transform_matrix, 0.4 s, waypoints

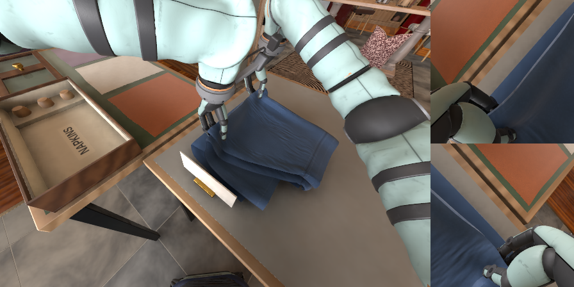R 682 -184 83, -36 -36 -86, 61 61 -51, 1, tips 22 34 103, 21 51 106, 4 46 104. L 528 -50 74, -36 -35 -86, -62 -61 50, 3, tips 12 -33 104, 17 -48 105, 4 -49 104. Base. Head -5 27. Camera 307 -9 334, 61 -8 -79, -8 -100 4
right matrix: -0.706 0.610 -0.360 0.682 0.709 0.610 -0.355 -0.184 0.003 -0.506 -0.863 0.083; gripper: 0.001; thumb: 0.022 0.034 0.103; index: 0.021 0.051 0.106; middle: 0.004 0.046 0.104
left matrix: 0.701 -0.615 -0.361 0.528 -0.713 -0.606 -0.352 -0.050 -0.002 0.504 -0.864 0.074; gripper: 0.003; thumb: 0.012 -0.033 0.104; index: 0.017 -0.048 0.105; middle: 0.004 -0.049 0.104
base: 0.000 0.000 0.000
head: -0.088 0.472

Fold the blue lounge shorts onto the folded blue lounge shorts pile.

right matrix: -0.706 0.599 -0.378 0.692 0.708 0.599 -0.373 -0.175 0.003 -0.531 -0.847 0.069; gripper: 0.000; thumb: 0.018 0.061 0.089; index: 0.016 0.030 0.096; middle: 0.004 0.039 0.101
left matrix: 0.707 -0.600 -0.375 0.537 -0.708 -0.597 -0.378 -0.042 0.003 0.533 -0.846 0.063; gripper: 0.000; thumb: 0.016 -0.061 0.089; index: 0.017 -0.028 0.095; middle: 0.004 -0.041 0.100
head: -0.085 0.472
